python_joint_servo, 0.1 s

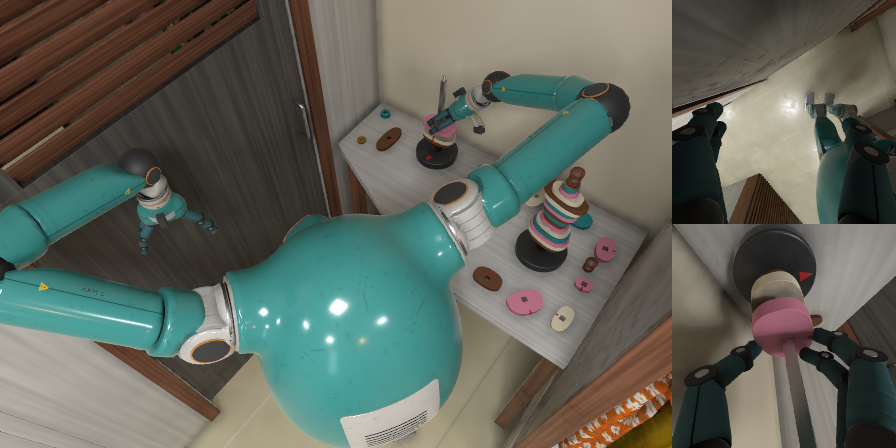R joints 69 102 -87 101 -56 28 67, 478 -453 133, 52 30 -80, -34 93 12, 47, tips 0 -33 145, 12 37 147, -12 25 145. L joints 0 134 24 135 -55 70 -43, 278 282 285, 7 7 -100, -8 -99 -8, 126, tips 0 75 145, 12 -74 147, -12 -74 147. Torso joints 485. Base. Camera -387 74 1113, 55 -11 -82, -34 -93 -10
right.servo_j([1.212, 1.773, -1.522, 1.758, -0.982, 0.486, 1.166])
right.gripper.move(0.047)
right.move_thumb(0.000, -0.033, 0.145)
right.move_index(0.012, 0.037, 0.147)
right.move_middle(-0.012, 0.025, 0.145)
left.servo_j([0.003, 2.340, 0.418, 2.350, -0.958, 1.214, -0.757])
left.gripper.move(0.126)
left.move_thumb(0.000, 0.075, 0.145)
left.move_index(0.012, -0.074, 0.147)
left.move_middle(-0.012, -0.074, 0.147)
torso.move(0.485)
base.move(0.000, 0.000, 0.000)

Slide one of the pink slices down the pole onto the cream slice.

right.servo_j([1.189, 1.752, -1.529, 1.746, -0.978, 0.456, 1.151])
right.gripper.move(0.032)
right.move_thumb(0.000, -0.024, 0.144)
right.move_index(0.012, 0.023, 0.145)
left.servo_j([0.001, 2.341, 0.418, 2.350, -0.957, 1.214, -0.758])
